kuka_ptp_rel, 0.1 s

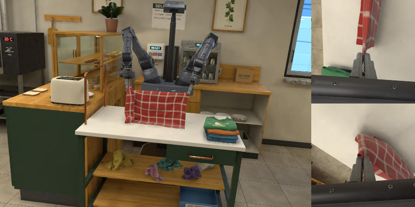R joints 14 33 11 92 -25 38 137, 573 -258 1019, 33 13 -93, -74 65 -17, 3. L joints 10 36 12 91 -19 37 -85, 580 189 1018, 31 -25 -92, -94 2 -33, 3. Torso joints 591. Base. Camera 2503 169 1452, -96 -11 -27, -13 99 6

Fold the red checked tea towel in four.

R: PTP_REL {A1 0.45, A2 -0.30, A3 -0.42, A4 2.37, A5 -0.12, A6 -2.02, A7 -0.01}
R: GRIP(2.7)
L: PTP_REL {A1 0.48, A2 -0.27, A3 -0.34, A4 2.53, A5 -0.38, A6 -2.33, A7 0.12}
L: GRIP(4.7)
